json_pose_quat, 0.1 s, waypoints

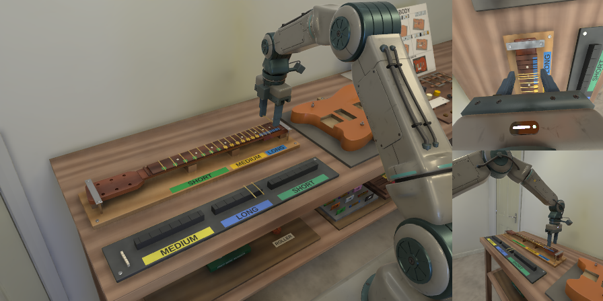R 670 -169 84, 1 0 -100, -100 0 -1, 54. Base. Camera -46 468 650, 67 -45 -59, -54 -84 3
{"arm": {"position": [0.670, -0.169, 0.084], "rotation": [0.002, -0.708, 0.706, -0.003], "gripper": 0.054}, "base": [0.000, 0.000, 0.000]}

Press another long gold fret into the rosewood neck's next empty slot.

{"arm": {"position": [0.670, -0.169, 0.064], "rotation": [0.004, -0.709, 0.705, -0.005], "gripper": 0.044}, "base": [0.001, 0.000, 0.001]}
